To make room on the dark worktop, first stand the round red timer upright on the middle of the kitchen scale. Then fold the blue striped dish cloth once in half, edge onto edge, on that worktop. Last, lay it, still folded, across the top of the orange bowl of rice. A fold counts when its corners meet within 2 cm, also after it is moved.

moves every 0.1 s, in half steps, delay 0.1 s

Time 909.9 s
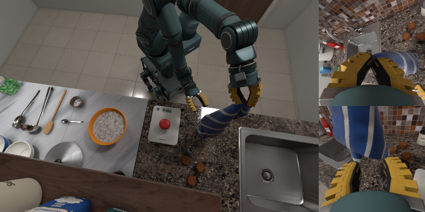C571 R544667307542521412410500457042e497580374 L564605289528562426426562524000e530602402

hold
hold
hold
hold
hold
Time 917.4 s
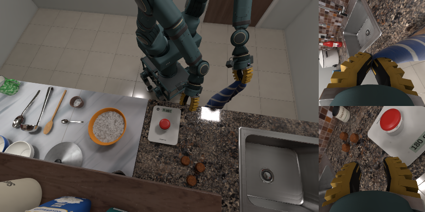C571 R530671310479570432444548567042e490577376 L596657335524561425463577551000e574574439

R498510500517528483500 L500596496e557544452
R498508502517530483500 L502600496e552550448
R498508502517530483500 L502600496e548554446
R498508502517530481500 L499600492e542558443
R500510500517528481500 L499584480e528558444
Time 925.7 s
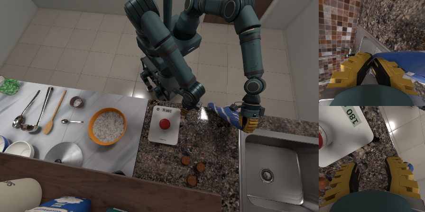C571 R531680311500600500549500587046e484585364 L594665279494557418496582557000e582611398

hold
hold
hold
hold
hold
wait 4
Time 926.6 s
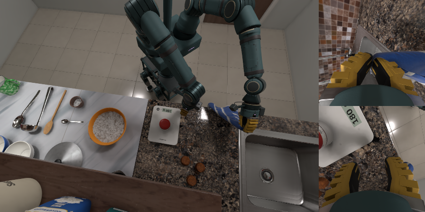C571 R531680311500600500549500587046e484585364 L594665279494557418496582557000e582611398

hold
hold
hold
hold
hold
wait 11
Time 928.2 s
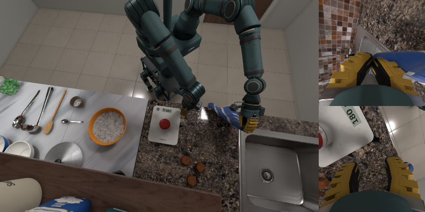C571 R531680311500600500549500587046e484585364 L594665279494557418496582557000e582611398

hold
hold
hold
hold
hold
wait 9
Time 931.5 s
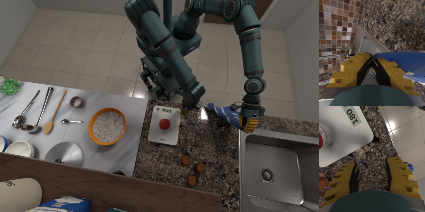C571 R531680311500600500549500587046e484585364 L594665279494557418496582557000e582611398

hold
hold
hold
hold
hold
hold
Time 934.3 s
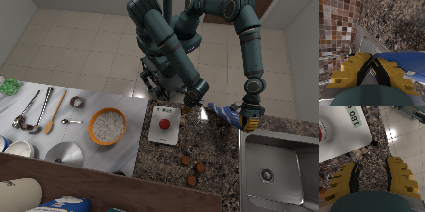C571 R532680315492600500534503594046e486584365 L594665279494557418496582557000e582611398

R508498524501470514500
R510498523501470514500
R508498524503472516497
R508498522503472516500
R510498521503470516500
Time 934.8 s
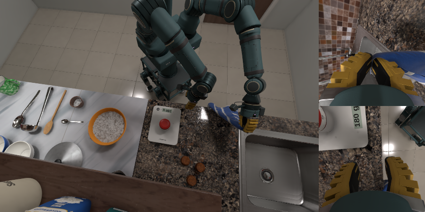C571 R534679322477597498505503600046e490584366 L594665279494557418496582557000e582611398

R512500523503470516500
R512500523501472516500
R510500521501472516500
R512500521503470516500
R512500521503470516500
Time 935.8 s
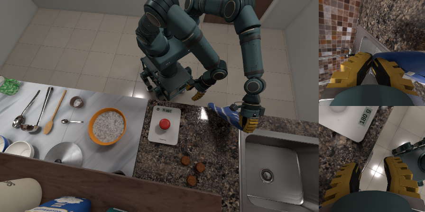C571 R540679333456588485456493590043e500585368 L594665279494557418496582557000e582611398

R517504519503472516500
R517506517501472518500
R517506517501472518500
R517504517503472518500
R517504519503472518500
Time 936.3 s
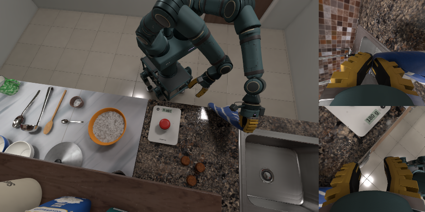C571 R545680338447580473435482573043e508587369 L594665279494557418496582557000e582611398

R517504517503472518500
R519506517501472518500
R519506515501472518497
R521508513503472518500
R521510509501472518500
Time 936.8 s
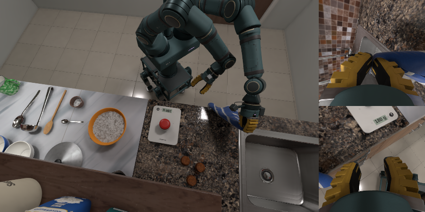C571 R550682342443572460422468554042e516589371 L594665279494557418496582557000e582611398

R521510509501474518500
R521510511501474518500
R523508510501472518500
R523510510501472520500
R523510508501472520500
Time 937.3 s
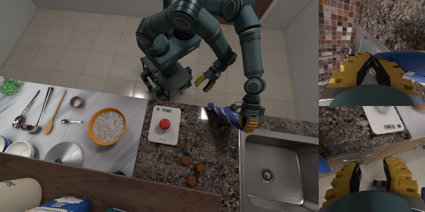C571 R555684344443564448418456535042e523592373 L594665279494557418496582557000e582611398

R523510506499474518497
R523510506499474518500
R522512504499474520500
R522512502499474520500
R522514500499474520500
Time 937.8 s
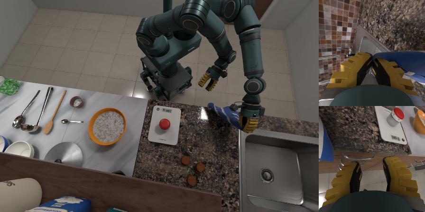C571 R561687346447554435421441516040e531596375 L594665279494557418496582557000e582611398

R524514502499474520500
R524512502499474520500
R524512502497472520500
R524512502497472520500
R522514500497474520500
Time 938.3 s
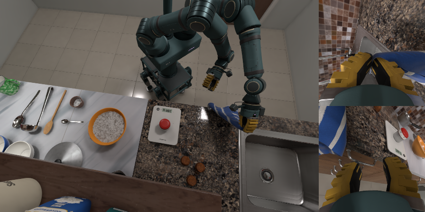C571 R567690346455544422431427499040e538601378 L594665279494557418496582557000e582611398

R524516496497476520500
R524516494495474520500
R524514492495474520497
R522514494495474520500
R524516494495474520500
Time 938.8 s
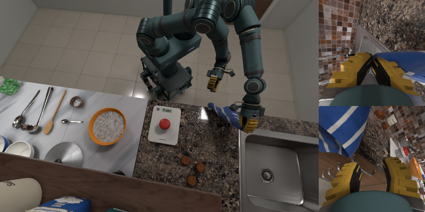C571 R573694345467534412448416487040e544606381 L594665279494557418496582557000e582611398

R524516494493474521500
R524516492493474521500
R522516492493474521500
R521516490493476521500
R523516490491476521500
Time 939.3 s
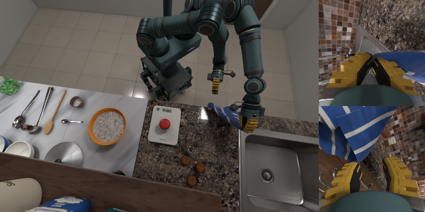C571 R579698343483524404469407483039e549611384 L594665279494557418496582557000e582611398

R523516490491474521497
R521516490491474519500e510520497
R521516488491474519500e507524487
R521516488489476519500e505526480
R521516488489476519500e502526478
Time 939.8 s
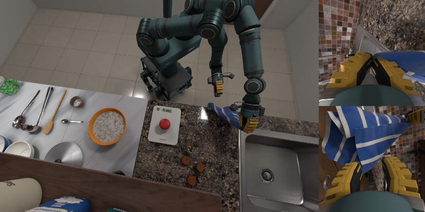C571 R585702340502514401490402486037e553617384 L594665279494557418496582557000e582611398

R514510495495484510500e499518484
R506504498498494504500
hold
hold
L500500500
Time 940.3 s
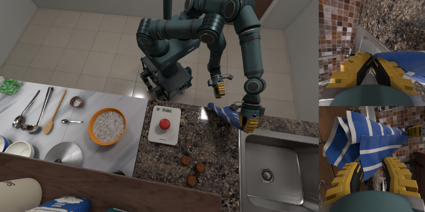C571 R588704339510511401498401489037e553620381 L594665279494557418496582557000e582612398

hold
hold
hold
hold
hold
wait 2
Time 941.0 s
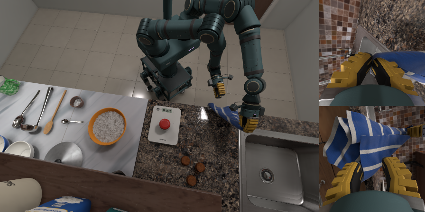C571 R588704339510511401498401489037e553620381 L594665279494557418496582557000e582612398

hold
hold
hold
hold
hold
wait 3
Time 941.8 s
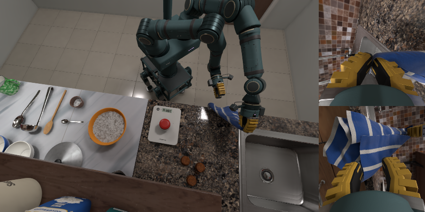C571 R588704339510511401498401489037e553620381 L594665279494557418496582557000e582612398

hold
hold
hold
hold
hold
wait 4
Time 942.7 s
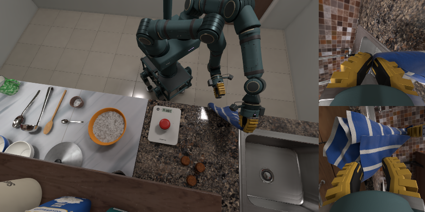C571 R588704339510511401498401489037e553620381 L594665279494557418496582557000e582612398

hold
hold
hold
R489516489490506501500
R482532475482512503500
R480538467480512505500
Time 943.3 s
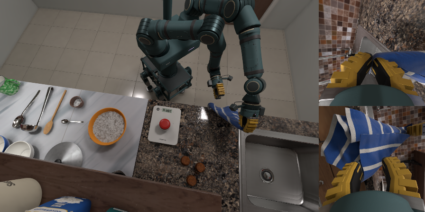C571 R586706338507506400498400493037e554622381 L593665279494557418496582557000e582612398

R485530463484510503500
R489516463490506501500
R495506462496502500500
R499498462
R502494466498500502500
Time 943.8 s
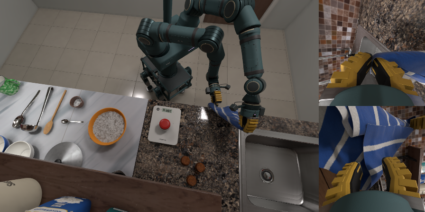C571 R584711327501497400500400503037e556633378 L594665279494557418496582557000e582612398

R508486477496504502500
R515478491494506502500
R520474499492506505500
R522474498492506505500
R522476496494504502500
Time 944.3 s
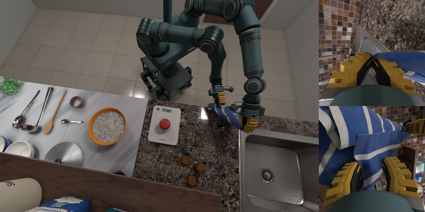C571 R587707324497492400503400508037e556633378 L594665279494557418496582557000e582612398

R522478496
R524476494
R524480496
R516488497
hold
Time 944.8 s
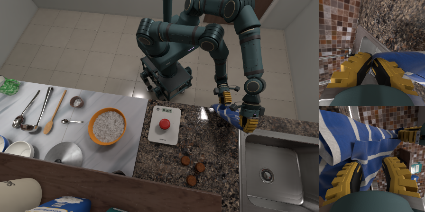C571 R593701323496490401504401510037e557631380 L594665279494557418496582557000e582612398

R500498500
hold
hold
hold
hold
R500506498500500500462
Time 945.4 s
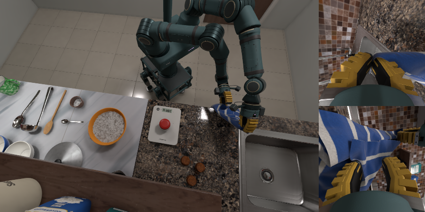C571 R593701323496490401504401510037e557631380 L594665279494557418496582557000e582612398

R500512496
R500514496
R500514496
R500510498
R500506498
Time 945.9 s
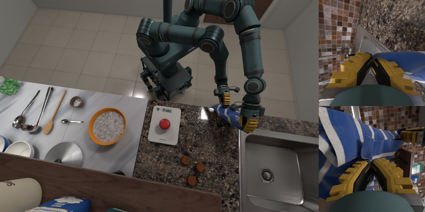C571 R593704322496490401504401510000e557633379 L594665279494557418496582557000e582612398

R500502500
hold
hold
hold
hold
hold
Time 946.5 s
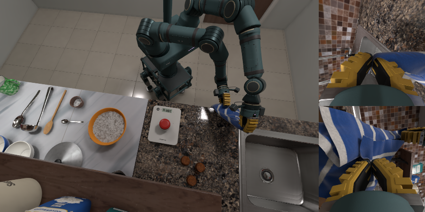C571 R593704322496490401504401510000e557634379 L594665279494557418496582557000e582612398

hold
hold
hold
hold
hold
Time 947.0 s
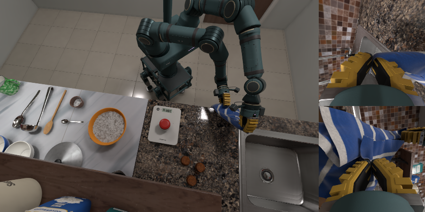C571 R593704322496490401504401510000e557634379 L594665279494557418496582557000e582612398

hold
hold
hold
hold
hold
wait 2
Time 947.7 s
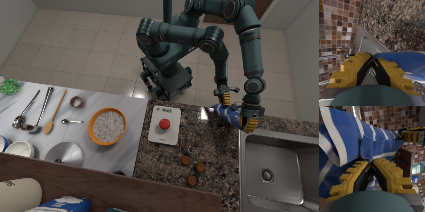C571 R593704322496490401504401510000e557634379 L594665279494557418496582557000e582612398

hold
hold
hold
hold
hold
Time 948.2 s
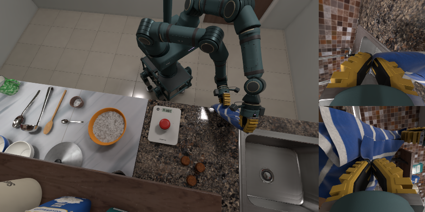C571 R593704322496490401504401510000e557634379 L594665279494557418496582557000e582612398

hold
hold
hold
hold
hold
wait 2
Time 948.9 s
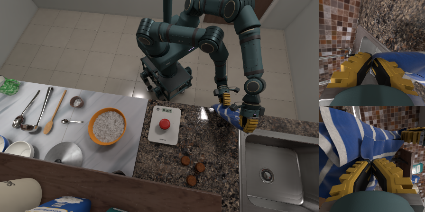C571 R593704322496490401504401510000e557634379 L594665279494557418496582557000e582612398

hold
R496496500500498500500 L500498502
R480480507506490496500 L503492512502504498500
R465462517513480491500 L506484522504506498500
R456454523517474489500 L508478527504508498500
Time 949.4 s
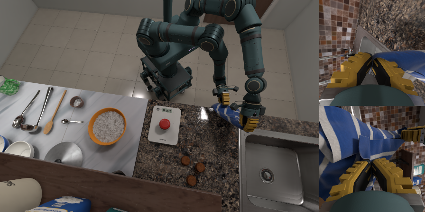C571 R590701323500493400501400507000e556631379 L594664281493558419497581558000e583611399

R454454525519474489500 L508476527504508496500
R454452523519474489500 L508480529504508496500
R455452519517474489500 L506480530504508498500
R451452516517472489500 L508478531504508498500
R451452514519470489500 L510478531504508496500
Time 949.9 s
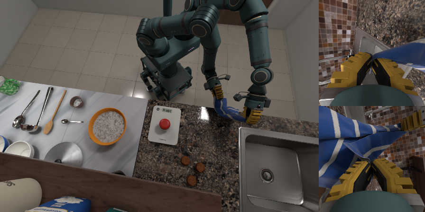C571 R577688329528509404491401488000e538603376 L596658289489561422504579561000e586603407

R452454507519472489500 L508478531504508496500
R452454503519472489500 L508476533504508498500
R452454497519472489500 L511476535504508498500
R452456495519472489500 L508478533504508496500
R451456493519470487500 L508478533506508496500
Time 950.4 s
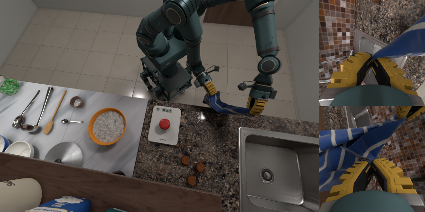C571 R566677330550520416487406470000e517588374 L599652297486563424511577563000e588597413

R451456491519470487500 L511478535506508496500
R453456491519470489500 L509478537504508498500
R453456491519472489500 L511478535504508498500
R453456491519472489500 L508478533504508498500
R453456491519470489500 L508478533504508496500
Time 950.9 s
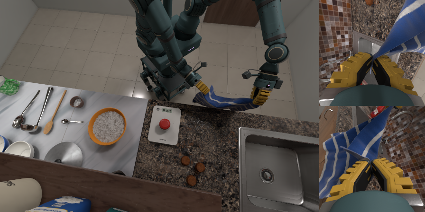C571 R553665328572526436487414450000e486578375 L601647306482567428518574565000e590592420

R451456491519470487500 L509478535504508496500
R451454493519470487500 L509478537506508496500
R453456493519470489500 L511478535504508498500
R457460493517472491500 L510480533504508498500
R474478496512482493500 L506488522
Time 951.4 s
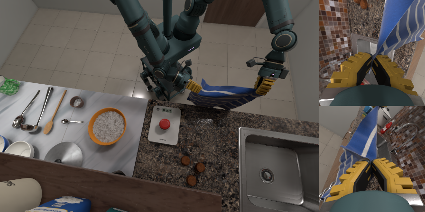C571 R540654326588526461493426433000e464574384 L603641316480570431525572565000e591587428

R490492499
hold
hold
hold
hold
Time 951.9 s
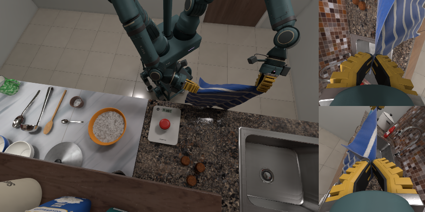C571 R538652326591526467495428430000e462574386 L604640318479571432526571566000e591586430

R500500500
hold
hold
hold
hold
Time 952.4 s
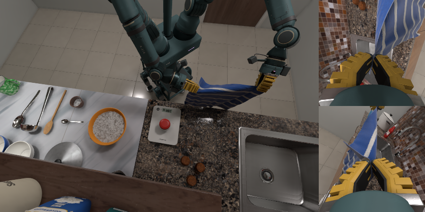C571 R538652326591526467495428430000e462574386 L604640318479571432526571566000e591586430

hold
hold
hold
hold
hold
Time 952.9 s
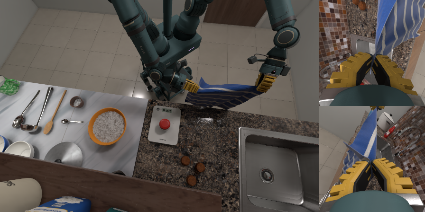C571 R538652326591526467495428430000e462574386 L604640318479571432526571566000e591586430

hold
hold
hold
hold
hold
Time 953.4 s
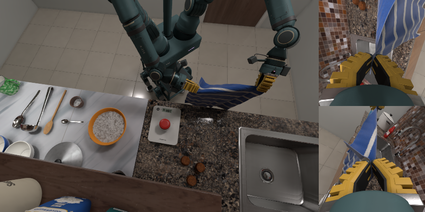C571 R538652326591526467495428430000e462574386 L604640318479571432526571566000e591586430

hold
hold
hold
hold
hold
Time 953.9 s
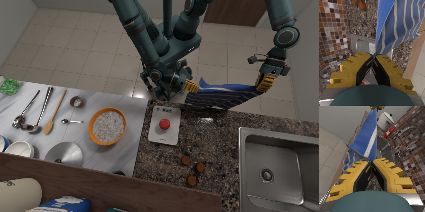C571 R538652326591526467495428430000e462574386 L604640318479571432526571566000e591586430

hold
hold
hold
hold
hold
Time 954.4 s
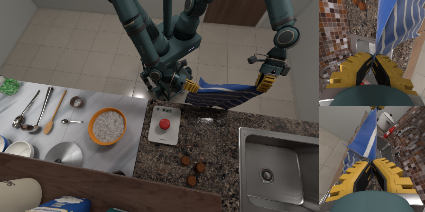C571 R538652326591526467495428430000e462574386 L604640318479571432526571566000e591586430

hold
hold
hold
hold
hold
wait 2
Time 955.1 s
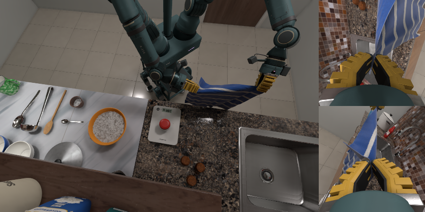C571 R538652326591526467495428430000e462574386 L604640318479571432526571566000e591586430

hold
hold
hold
hold
hold
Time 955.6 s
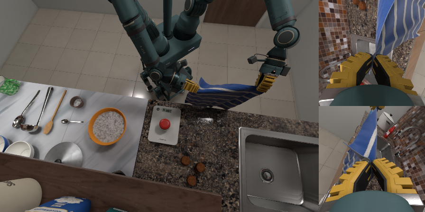C571 R538652326591526467495428430000e462574386 L604640318479571432526571566000e591586430

hold
hold
hold
hold
hold
hold
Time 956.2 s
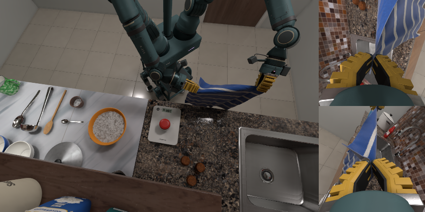C571 R538652326591526467495428430000e462574386 L604640318479571432526571566000e591586430

hold
hold
hold
hold
hold
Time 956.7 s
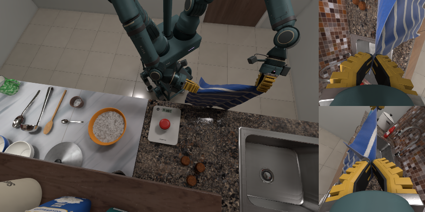C571 R538652326591526467495428430000e462574386 L604640318479571432526571566000e591586430

hold
hold
hold
hold
hold
hold
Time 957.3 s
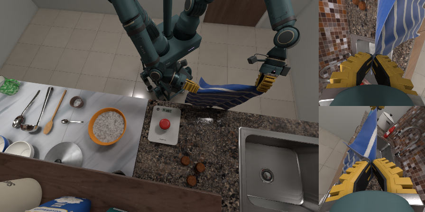C571 R538652326591526467495428430000e462574386 L604640318479571432526571566000e591586430

hold
R500488498500500502500 L502478494
R499476492500500504500 L503460486
R497476482500498506500 L502458474
R494488470501498508500 L501474464498496500500
R493506458501496510500 L501498454498494500500
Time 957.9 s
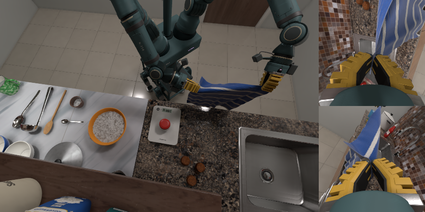C571 R537648322590529468499428430000e460574388 L604632313480570432525571566000e589587426

R493520452501496510500 L497518452496494500500
R491532455501496510500 L495534454
R493542458499494510500 L495540458496496502500
R493546460499494512500 L495546460
R493548460499496512500 L493546460496496500500
